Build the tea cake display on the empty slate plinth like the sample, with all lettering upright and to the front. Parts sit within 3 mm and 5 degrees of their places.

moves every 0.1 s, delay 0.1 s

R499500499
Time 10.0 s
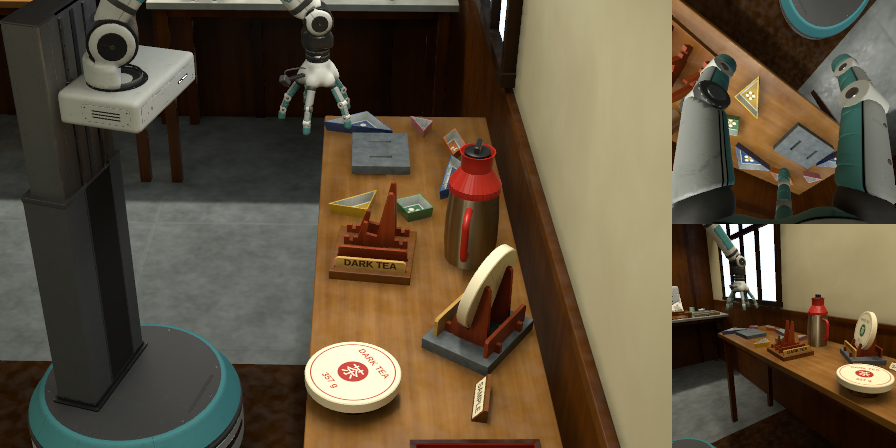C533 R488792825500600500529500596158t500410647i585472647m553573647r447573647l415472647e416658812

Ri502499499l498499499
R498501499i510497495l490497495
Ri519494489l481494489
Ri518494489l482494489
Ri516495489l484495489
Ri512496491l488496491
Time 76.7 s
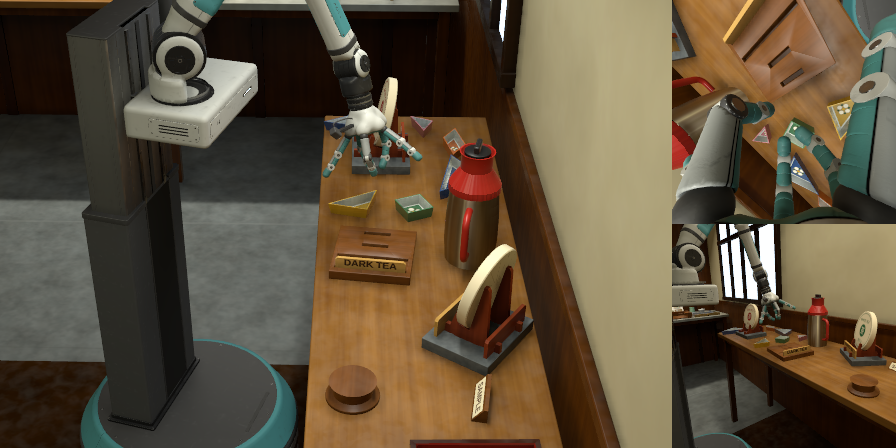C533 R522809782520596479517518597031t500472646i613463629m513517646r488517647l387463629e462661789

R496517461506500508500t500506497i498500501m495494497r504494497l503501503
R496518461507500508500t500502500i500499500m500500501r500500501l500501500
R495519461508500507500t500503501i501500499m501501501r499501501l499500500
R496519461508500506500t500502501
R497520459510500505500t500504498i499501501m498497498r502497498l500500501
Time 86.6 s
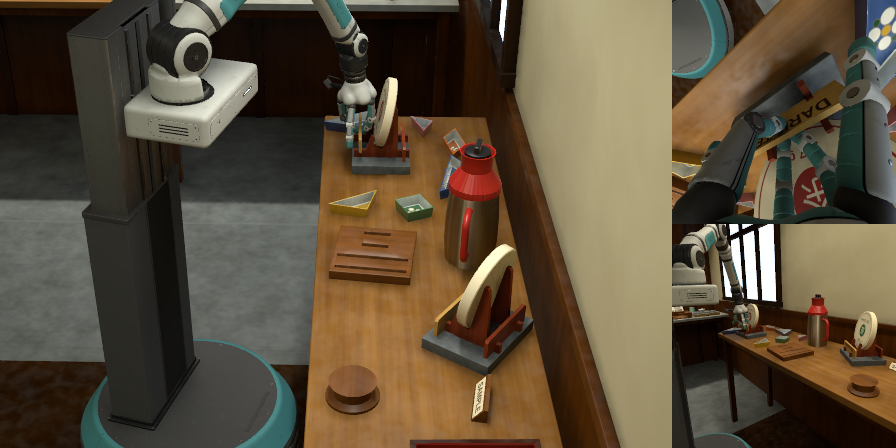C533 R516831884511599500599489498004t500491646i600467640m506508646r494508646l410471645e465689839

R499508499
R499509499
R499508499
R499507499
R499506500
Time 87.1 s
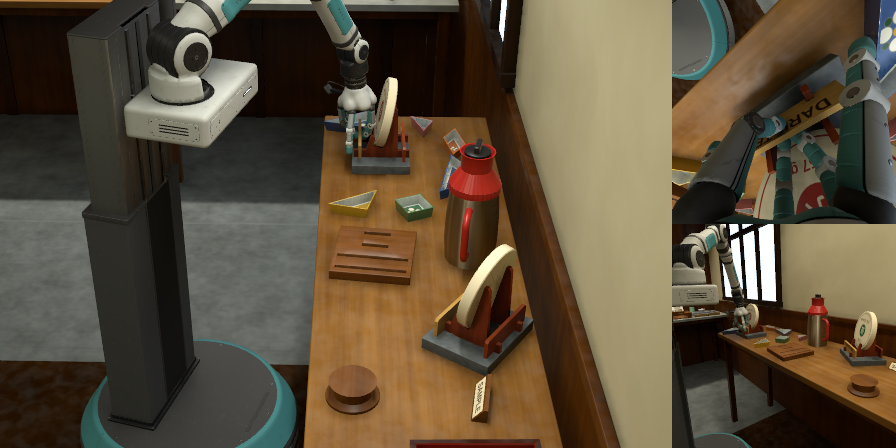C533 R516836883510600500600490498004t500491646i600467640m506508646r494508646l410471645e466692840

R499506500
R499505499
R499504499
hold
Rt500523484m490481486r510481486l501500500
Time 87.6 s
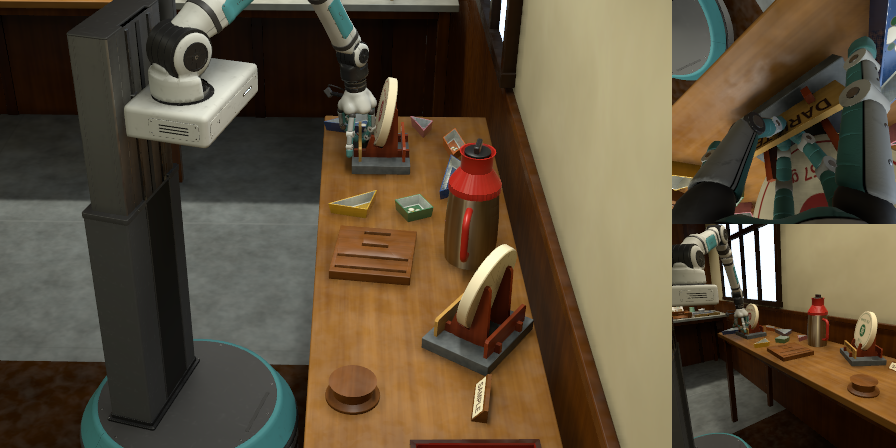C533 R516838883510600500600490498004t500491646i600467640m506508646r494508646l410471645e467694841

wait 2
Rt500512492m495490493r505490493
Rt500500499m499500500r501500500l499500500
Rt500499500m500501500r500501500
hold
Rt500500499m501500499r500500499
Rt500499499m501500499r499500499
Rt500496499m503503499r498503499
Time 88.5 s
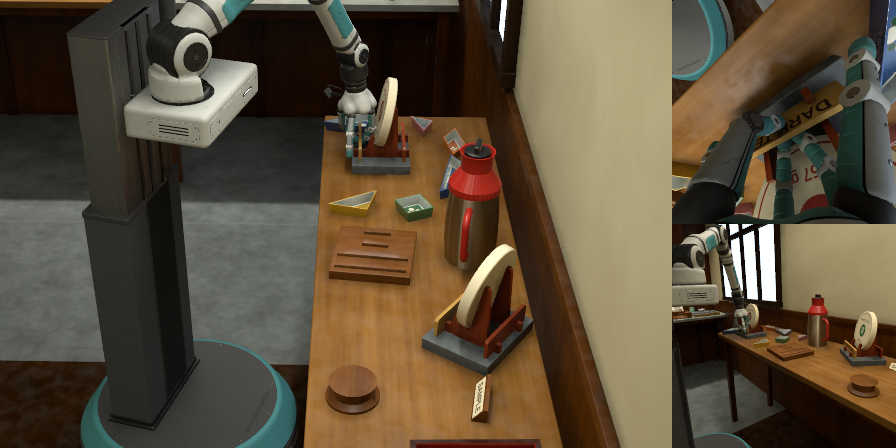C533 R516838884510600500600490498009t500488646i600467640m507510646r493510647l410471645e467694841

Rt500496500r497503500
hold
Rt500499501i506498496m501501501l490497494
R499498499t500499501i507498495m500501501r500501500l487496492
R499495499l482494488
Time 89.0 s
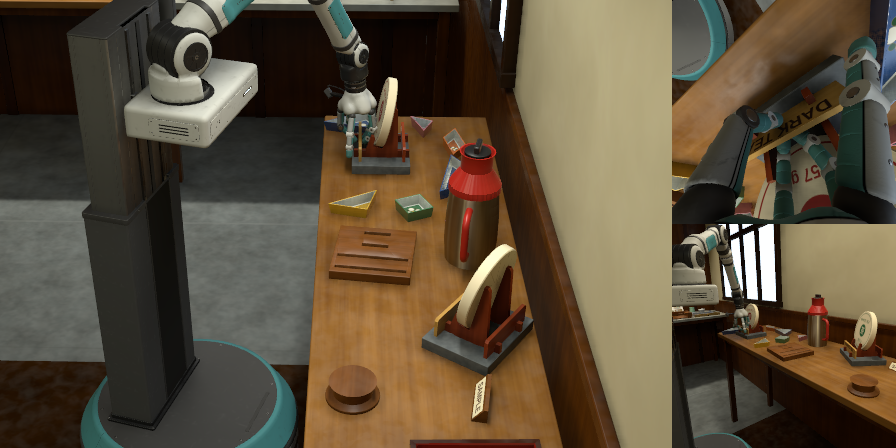C533 R516838883510600500600490498017t500484646i603467638m510513646r490513646l406469643e467694841

R499491499i504499497l486495490
R498486499i505498496l490497492
R497479499i505498495
R496472500l497499497
R490469500i504499496
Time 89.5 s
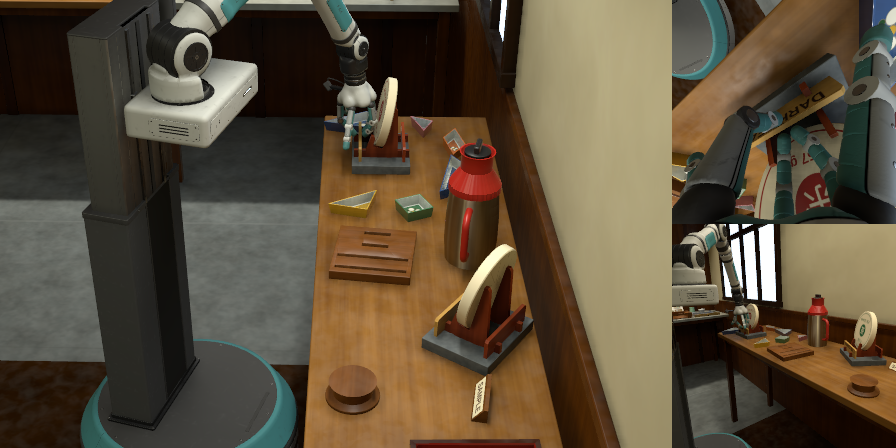C533 R515830883510600500600490498018t500483646i608465633m510514646r490514646l389464631e464686838

R483468500
R475469500t500496500m502503500r498503500
R467471500t500492500m505506500r495506500
R465474499t500490500m506508500r494508500
R467478500t500489500m507509500r493509500
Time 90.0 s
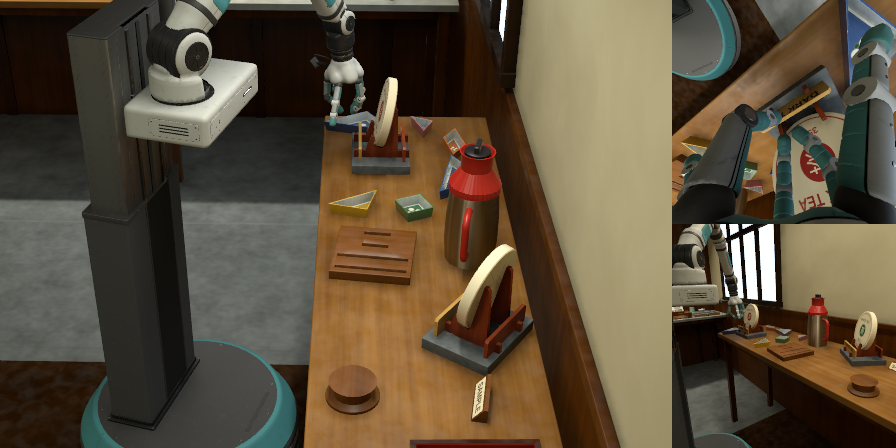C533 R503812884510600500599490498027t500478646i608465633m512517646r488517646l388463629e452671833

R473484500t500489500m507510500r493510501
R481490499t500489500m507510500r493510501
R489495499t500490500m507509500r493509500
Rt500493500r495506500
hold
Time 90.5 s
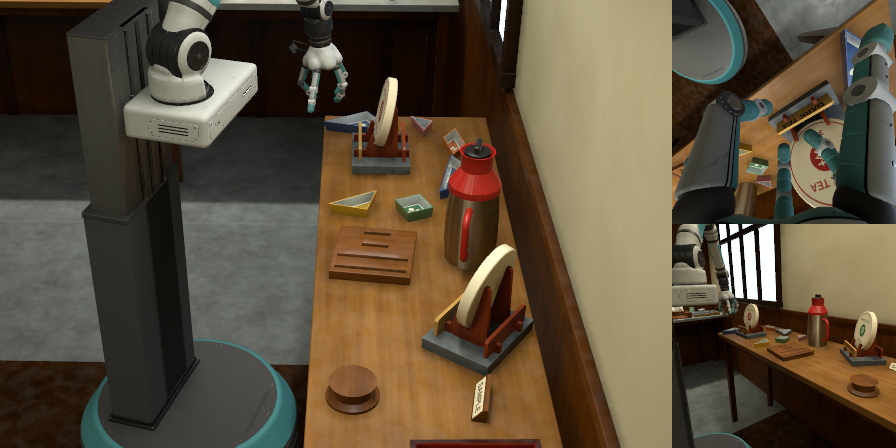C533 R492805884510600500599490498060t500462646i608465633m522531646r478530646l388463629e445666831

hold
hold
hold
hold
hold
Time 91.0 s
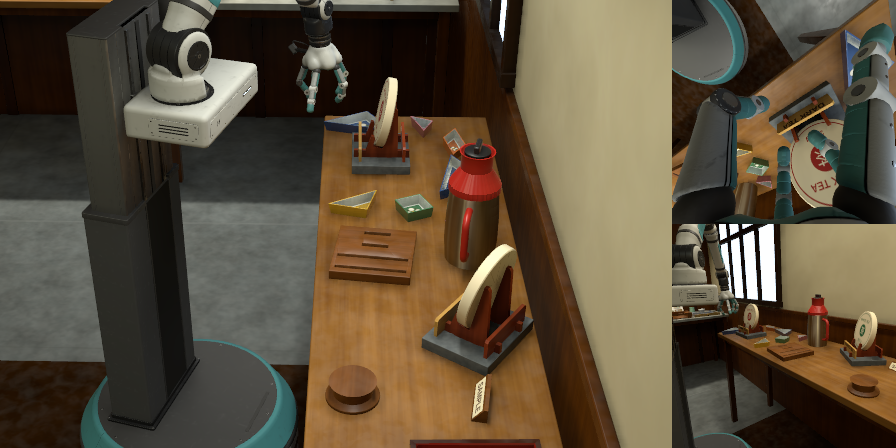C533 R492805884510600500600490498065t500459646i608465633m524533646r476533647l388463629e446666831

hold
hold
hold
hold
hold
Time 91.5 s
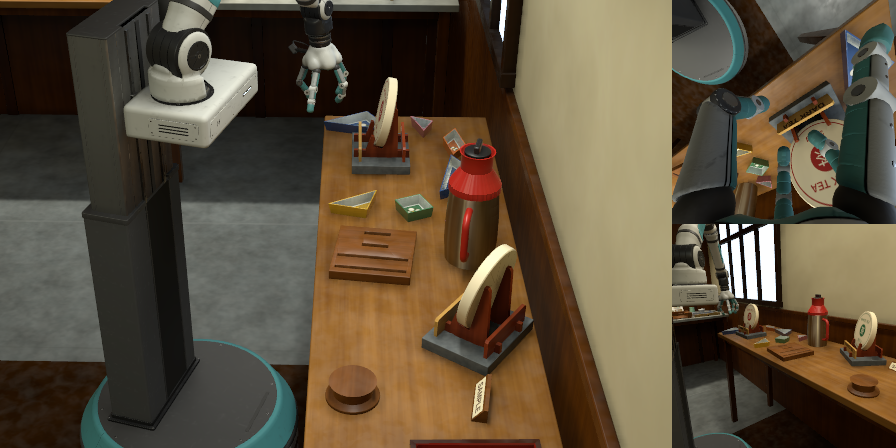C533 R492805884510600500600490498065t500459646i608465633m524533646r476533647l388463629e446666831

done
